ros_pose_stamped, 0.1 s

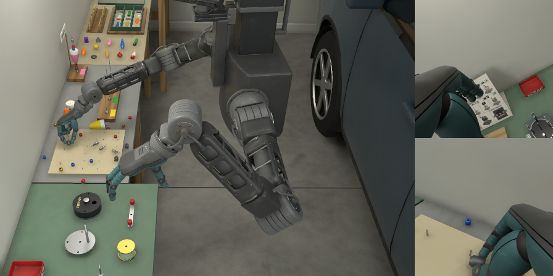R 657 -257 41, 2 38 -92, 100 -3 1, 3, tips 15 35 124, 16 61 125, 6 44 69, -10 40 61. L 382 529 552, 0 0 -100, -100 0 0, 96, tips 15 12 123, 21 -106 124, 4 -106 125, -13 -107 122. Base. Camera 375 1339 1389, -14 -75 -65, -99 15 4
right_pose: {position: {x: 0.6571, y: -0.2569, z: 0.0406}, orientation: {x: -0.703, y: -0.684, z: -0.144, w: 0.130}}
right_gripper: {position: 0.0026}
right_thumb: {thumb_x: 0.0154, thumb_y: 0.0349, thumb_z: 0.1243}
right_index: {index_x: 0.0156, index_y: 0.0609, index_z: 0.1249}
right_middle: {middle_x: 0.0065, middle_y: 0.0439, middle_z: 0.0695}
right_ring: {ring_x: -0.0101, ring_y: 0.0404, ring_z: 0.0612}
left_pose: {position: {x: 0.3821, y: 0.5293, z: 0.5520}, orientation: {x: -0.707, y: 0.707, z: 0.000, w: 0.000}}
left_gripper: {position: 0.0960}
left_thumb: {thumb_x: 0.0150, thumb_y: 0.0120, thumb_z: 0.1231}
left_index: {index_x: 0.0211, index_y: -0.1056, index_z: 0.1242}
left_middle: {middle_x: 0.0040, middle_y: -0.1062, middle_z: 0.1253}
left_ring: {ring_x: -0.0126, ring_y: -0.1069, ring_z: 0.1215}
base: {forward: 0.0000, left: 0.0000, turn_left: 0.000}

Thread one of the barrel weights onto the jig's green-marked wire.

right_pose: {position: {x: 0.6394, y: -0.2772, z: 0.0656}, orientation: {x: -0.701, y: -0.700, z: -0.112, w: 0.075}}
right_gripper: {position: 0.0003}
right_thumb: {thumb_x: 0.0155, thumb_y: 0.0407, thumb_z: 0.1225}
right_index: {index_x: 0.0165, index_y: 0.0557, index_z: 0.1232}
right_middle: {middle_x: 0.0065, middle_y: 0.0439, middle_z: 0.0665}
right_ring: {ring_x: -0.0101, ring_y: 0.0404, ring_z: 0.0597}
left_pose: {position: {x: 0.3819, y: 0.5289, z: 0.5514}, orientation: {x: -0.707, y: 0.707, z: 0.000, w: 0.000}}
base: {forward: 0.0000, left: -0.0001, turn_left: 0.000}
